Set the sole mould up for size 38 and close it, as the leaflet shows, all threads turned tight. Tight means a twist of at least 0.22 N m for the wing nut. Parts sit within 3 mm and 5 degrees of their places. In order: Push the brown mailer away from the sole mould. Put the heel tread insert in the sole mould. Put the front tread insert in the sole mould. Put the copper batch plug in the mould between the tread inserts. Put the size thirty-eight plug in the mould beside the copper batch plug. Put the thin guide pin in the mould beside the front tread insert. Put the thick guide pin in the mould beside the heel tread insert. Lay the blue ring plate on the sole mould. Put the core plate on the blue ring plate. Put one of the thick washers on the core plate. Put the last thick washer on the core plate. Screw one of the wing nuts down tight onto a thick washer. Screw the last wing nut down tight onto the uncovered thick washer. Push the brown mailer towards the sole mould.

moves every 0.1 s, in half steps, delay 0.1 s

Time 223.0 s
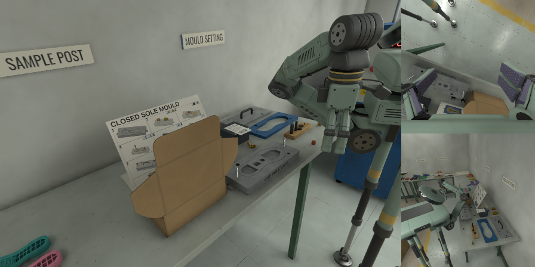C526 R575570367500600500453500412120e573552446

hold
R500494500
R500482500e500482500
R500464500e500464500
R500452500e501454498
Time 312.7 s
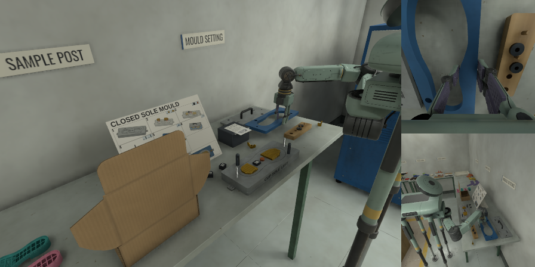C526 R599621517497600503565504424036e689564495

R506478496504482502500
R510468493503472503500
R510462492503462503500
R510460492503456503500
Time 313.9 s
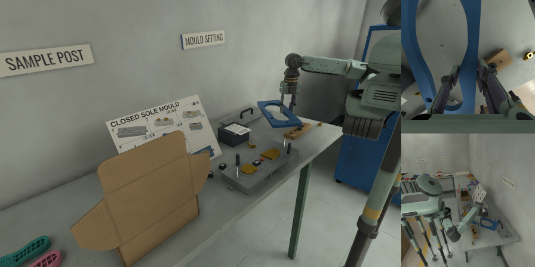C526 R603603511496600501600504506036e692563493

R497472483500454504500e495490497
R493474481501454503500e494476493
R493474481501454503500e492484498
R490476480498454504500e487502509
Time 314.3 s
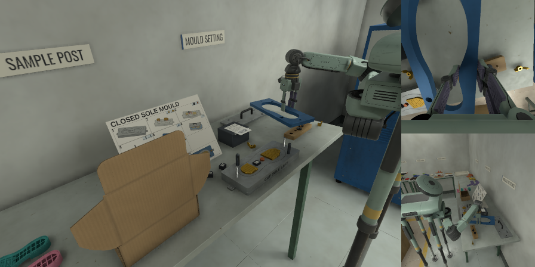C526 R602599507496600500591503540036e691561493

R489478482496456505500e485510513
R488480479497454503500e488486501
R484480477499454502500e487478500
R482482476498454504500e481492509
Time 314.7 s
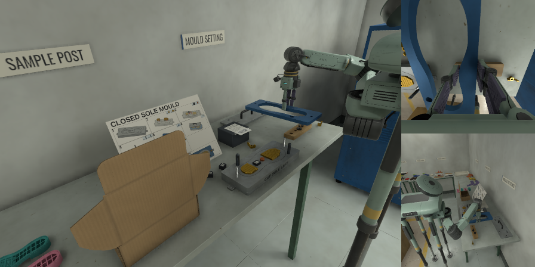C526 R600596503497600498572504569036e688559494

R481484478496458505500e480506515
R489488486497476503500e483508512
Re493504506
hold
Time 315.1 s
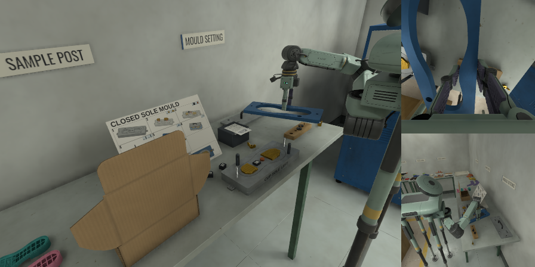C526 R597595500497600497557504582036e685560497

R500494500495500502500
R500494500495498502500
hold
hold
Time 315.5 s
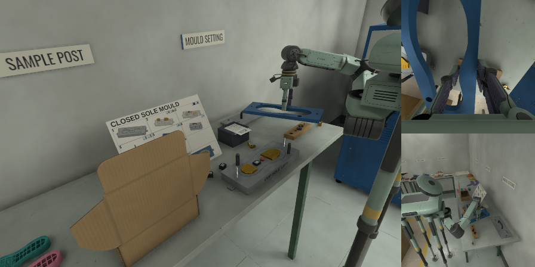C526 R597595500497600496556505583036e685560497

R501492498497500503500
hold
R496490494497490503500
R487488485497470503500
R478488477497456503500e475492511
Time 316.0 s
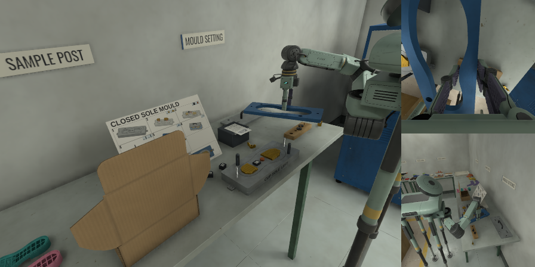C526 R596594499497600496548505588036e684561498

R475488473497452501500e477474503
R478486472497456501500e473480505
R478486472497456503500
R477488474497454503500
